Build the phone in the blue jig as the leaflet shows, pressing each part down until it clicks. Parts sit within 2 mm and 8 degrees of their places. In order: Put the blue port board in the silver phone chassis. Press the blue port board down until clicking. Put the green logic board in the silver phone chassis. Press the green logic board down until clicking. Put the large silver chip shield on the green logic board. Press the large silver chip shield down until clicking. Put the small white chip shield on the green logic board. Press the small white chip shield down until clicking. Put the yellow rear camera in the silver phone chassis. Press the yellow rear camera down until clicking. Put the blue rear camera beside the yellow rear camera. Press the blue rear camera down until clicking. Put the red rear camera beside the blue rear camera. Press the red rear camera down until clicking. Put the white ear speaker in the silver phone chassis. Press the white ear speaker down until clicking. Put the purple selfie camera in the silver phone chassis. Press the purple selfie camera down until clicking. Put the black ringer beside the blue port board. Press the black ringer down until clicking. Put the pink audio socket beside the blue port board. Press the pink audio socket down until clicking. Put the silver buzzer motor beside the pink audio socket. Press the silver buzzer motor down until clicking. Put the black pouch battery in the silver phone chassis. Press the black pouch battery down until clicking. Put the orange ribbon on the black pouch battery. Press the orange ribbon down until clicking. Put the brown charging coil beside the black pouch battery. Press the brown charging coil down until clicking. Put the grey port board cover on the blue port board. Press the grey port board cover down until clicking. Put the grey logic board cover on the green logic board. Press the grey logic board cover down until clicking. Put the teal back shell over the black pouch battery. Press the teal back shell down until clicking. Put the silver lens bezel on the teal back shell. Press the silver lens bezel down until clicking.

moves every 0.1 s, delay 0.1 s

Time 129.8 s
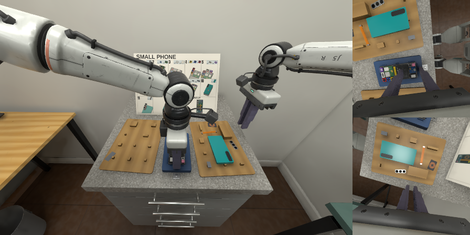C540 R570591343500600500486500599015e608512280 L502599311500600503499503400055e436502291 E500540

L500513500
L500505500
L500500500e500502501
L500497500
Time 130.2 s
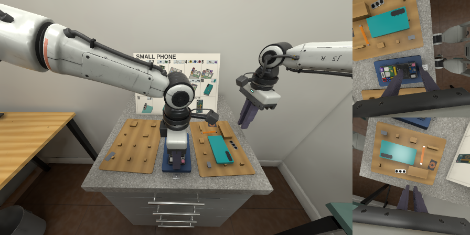C540 R570591343500600500486500599015e608512279 L502599310500600503499503400056e436502290 E500540

L500496500
L500497500
L500499500499500500500
hold
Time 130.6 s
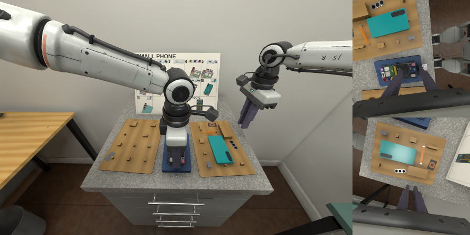C540 R570591343500600500486500599015e608512279 L502598310500600501499501400056e436502290 E500540

hold
R493502500 L483493502500503500500
R485503501 L465487504500506500500
R477502502 L451488506500508500500e456495487
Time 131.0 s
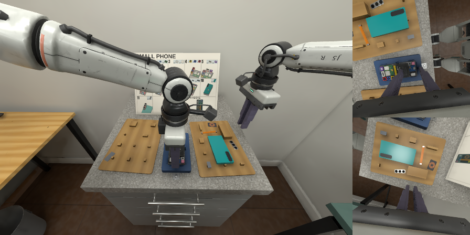C540 R569591343500600500486500599015e607512280 L499596310500600500497500400056e432501289 E500540

R473502502 L443493506500511500500e451499484
R471502502 L440496506500512500500e448505482
R469502503 L439498506500513501500e450508479
R469503503 L439498507500513501500e454510477
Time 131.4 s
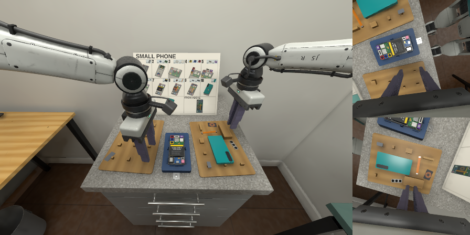C540 R558592344500600500486500599015e601511284 L475593313501600500482500402056e410501282 E500540

R472504503500500500500 L439498507499513501500e457512475
R477505502 L441498506499512501500e462513474
R483506502 L445498506500510501500
R488505501 L458497504500507501500
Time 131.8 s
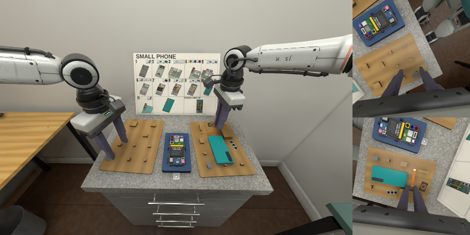C540 R545594345500600500486500599015e593511289 L448592316501600500463500407056e391507271 E500540

R492505500 L472498503500505501500e484515489
R497504501 L487499502e492511496
R499502501 L496500501
R500500500
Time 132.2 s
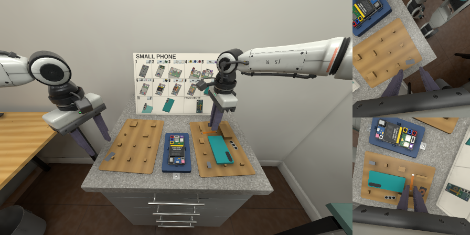C540 R542596345500600500486500599015e590512290 L435591317501600500455500411056e382513264 E500540

hold
hold
hold
R501500500
hold
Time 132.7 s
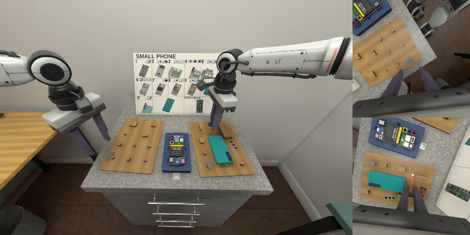C540 R541596345500600500486500599015e590512290 L435591317500600500456500410056e382513264 E500540

hold
hold
R494506499
R489512498
R491513498
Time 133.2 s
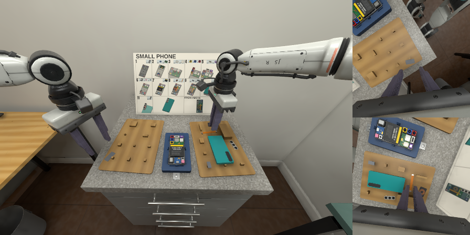C540 R541597345500600500486500599015e589513291 L435591317500600500456500410056e382513264 E500540

R497512499
R500510500500499500500
R500508500e498501501
Re498498500
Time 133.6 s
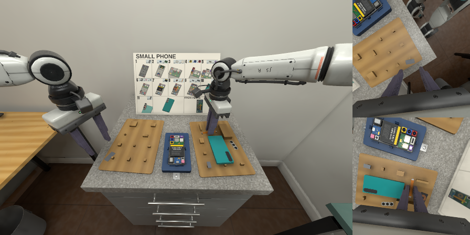C540 R538602345500600500485500599015e588515292 L435591317500600500456500410056e382513264 E500540

hold
hold
hold
R500500500500500500494
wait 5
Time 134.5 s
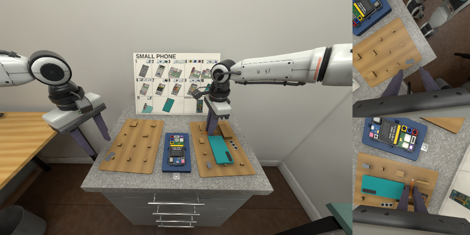C540 R538603345500600500485500599015e587515292 L435591317500600500456500410056e382513264 E500540

hold
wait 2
R500498500
R499490500500498500500
R498477499500495500500
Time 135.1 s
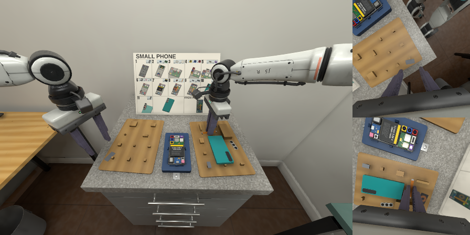C540 R538603345500600500485500599009e587515292 L435591317500600500456500410056e382513264 E500540

R488474491500484500500
R473481479500467500500
R463490471500457500500
R461497470500454500500e487496503
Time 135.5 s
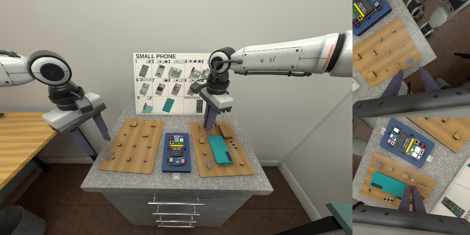C540 R532593340500600500458500591009e587511291 L435591317500600500456500410056e382513264 E500540

R462500471500453500500e484498504
R462500471500453500500e482501505
R463502472499457500500e481504506
R466505474499464500500e481504506
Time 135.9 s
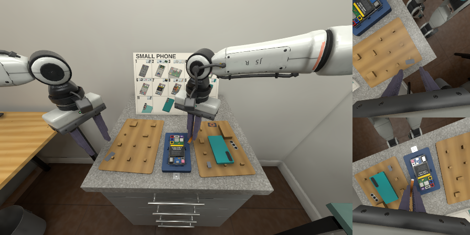C540 R515592327500600501409500540009e580510292 L435591317500600500456500410056e382512264 E500540

R476509481499475500500
R489510491500488501500
R497508498500496501500
hold
